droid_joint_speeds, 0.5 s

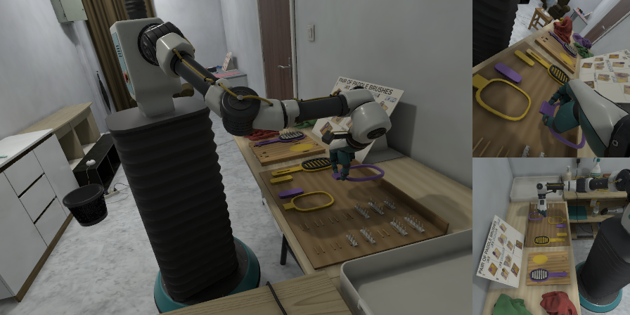R joints 16 55 64 89 -91 -93, 366 -530 93, 0 0 -100, 31 95 0, 12, tips 15 28 124, 16 66 125, 7 45 63, -10 43 56, -22 42 51. Torso joints 413. Base. Camera -206 -1027 525, 38 82 -42, 87 -48 -14

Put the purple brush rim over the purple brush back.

[-0.05, 0.02, 0.09, 0.03, 0.03, 0.06, 1.00, 0.000, 0.000, 0.000, 0.000, 0.000, 0.000, 0.000, 0.000, 0.000, 0.000, 0.000, 0.000, 0.000, 0.000, 0.000, 0.000, -0.002, 0.049, -0.044]
